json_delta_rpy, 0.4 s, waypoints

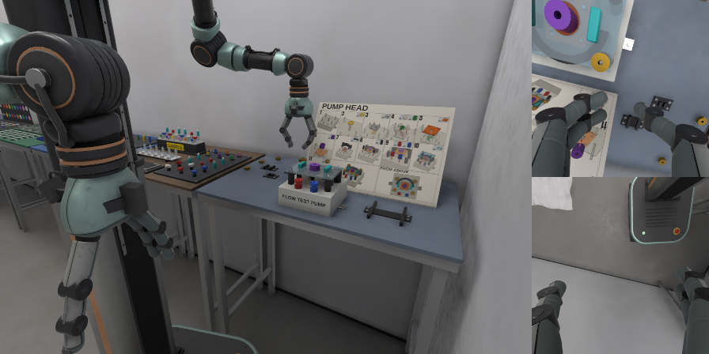R 182 -290 137, 0 0 -100, 0 100 0, 126, tips 0 -75 146, 12 74 147, -12 74 147. L 302 384 152, 0 0 -100, -99 11 0, 31, tips 0 25 146, 12 -23 147, -12 -24 146. Base. Camera 412 -512 374, -22 91 -35, 97 23 -2

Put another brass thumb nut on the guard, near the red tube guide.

{"right": {"position": {"x": -0.2, "y": 0.9, "z": 0.4}}, "left": {"position": {"x": -66.1, "y": 152.0, "z": -23.7}, "rotation": {"roll": -0.3, "pitch": 0.2, "yaw": 18.3}, "thumb": {"thumb_x": 0.0, "thumb_y": 0.9, "thumb_z": 0.0}, "index": {"index_x": 0.0, "index_y": -0.9, "index_z": 0.0}, "middle": {"middle_x": 0.0, "middle_y": -0.5, "middle_z": 0.1}}}
